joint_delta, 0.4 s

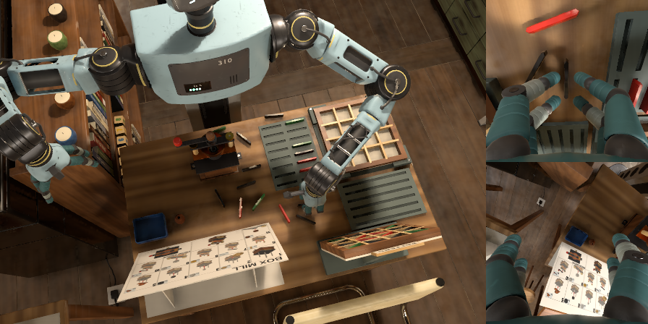R joints 97 102 -65 129 -70 115 91, 286 -394 353, 0 0 -100, -50 87 0, 112, tips 19 -66 131, 19 66 131, -19 66 131, -19 -66 131. L joints 57 56 -82 110 66 -78 52, 410 218 38, 0 0 -100, -100 7 0, 17, tips 19 16 131, 19 -17 131, -19 -16 131, -19 17 131. Torso joints 749. Base. Camera 686 -37 1232, -35 6 -93, 23 97 -2

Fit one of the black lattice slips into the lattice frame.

Rr500500500 L478484490469479527494500t500500499i500500500m500499500r500500500 B500500500
